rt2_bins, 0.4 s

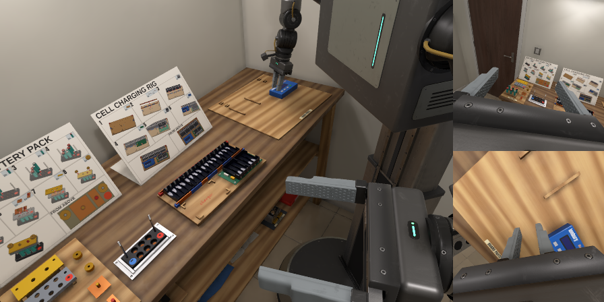R 98 -597 108, 22 5 -97, 23 -97 0, 28. L 433 399 505, 85 -52 -7, -52 -85 -5, 110. Base. Camera 504 572 759, -9 -77 -63, -97 20 -10

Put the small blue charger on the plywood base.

0 91 74 124 128 128 170 190 128 128 128 128 128 128 0 128 128 128
